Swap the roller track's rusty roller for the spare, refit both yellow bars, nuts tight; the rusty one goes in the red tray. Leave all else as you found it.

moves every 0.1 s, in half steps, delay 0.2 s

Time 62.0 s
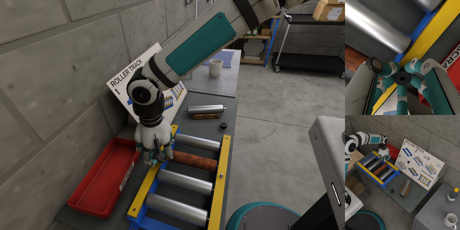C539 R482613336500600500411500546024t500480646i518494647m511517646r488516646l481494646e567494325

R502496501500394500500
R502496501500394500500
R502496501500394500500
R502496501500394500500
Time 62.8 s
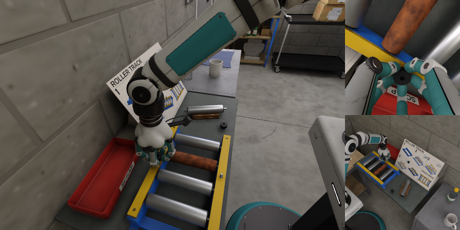C539 R482613336500600500454501411024t500480646i518494647m511517646r488516646l481494646e567494325

R502496501499394502500
R502496501500394500500
R502496501500394500500
R502496501500394500500
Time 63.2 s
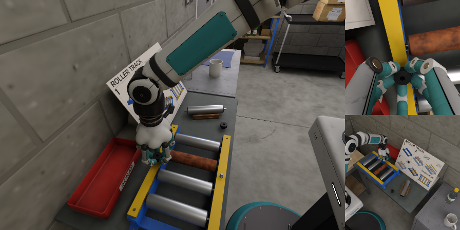C539 R482613336500600500531500405024t500480646i519494647m511517646r488516646l481494646e567494325

R502496501500394500500
R502496501500400500500
R502496501499434502500
R502496501498474501500
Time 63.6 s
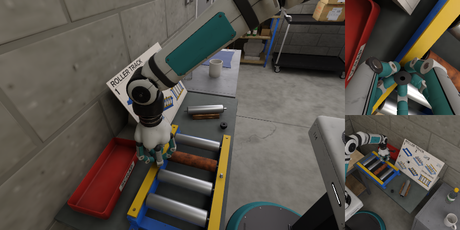C539 R482613336500600500584500446024t500480646i519494647m511517646r488516646l481494646e567494325

hold
Rr511487491l517504491
Rt500510495i485505492m493487493r509489493l514503493
R504496501500502500500t500504498i494502497m497495497r503496497l505501497
R504496501500504500500t500499500i501500500m500501500r500501500l499500500
R502498501500508500500
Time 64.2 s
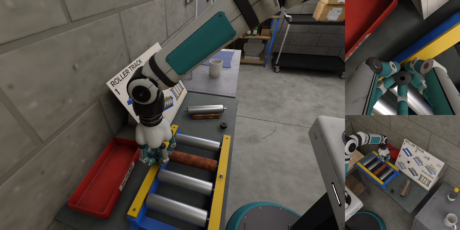C539 R482613336500600500594500465024t500480646i519494647m512517647r488516646l481494646e567494325

R502498501500514500500m500501500r500501500
R504498501500542500500t500499500i500500499r499500500l499500500
R504498501500576500500t500497499i502500499m501502499r498501499l498499499
R504498501500596500500i503500499r498502499l497499499
